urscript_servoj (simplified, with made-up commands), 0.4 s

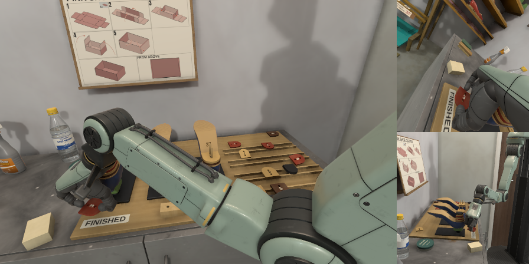R joints -34 20 93 4 -75 -19, 590 366 55, 11 -9 -99, 64 77 1, 27, tips 22 24 130, 22 88 130, 8 53 84, -14 49 74. Torso joints 640. Base. Camera 144 282 423, 80 -41 -43, -47 -88 -5
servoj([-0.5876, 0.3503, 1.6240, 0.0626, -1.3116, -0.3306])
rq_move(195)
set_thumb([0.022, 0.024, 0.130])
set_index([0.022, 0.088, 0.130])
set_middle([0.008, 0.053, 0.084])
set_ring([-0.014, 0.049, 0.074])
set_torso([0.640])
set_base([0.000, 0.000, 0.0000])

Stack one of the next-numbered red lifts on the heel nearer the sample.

servoj([-0.5987, 0.4438, 1.7819, 0.0199, -1.5637, -0.2553])
rq_move(228)
set_thumb([0.023, 0.030, 0.128])
set_index([0.023, 0.080, 0.129])
set_middle([0.008, 0.053, 0.080])
set_ring([-0.014, 0.050, 0.072])
set_base([0.000, 0.000, -0.0001])
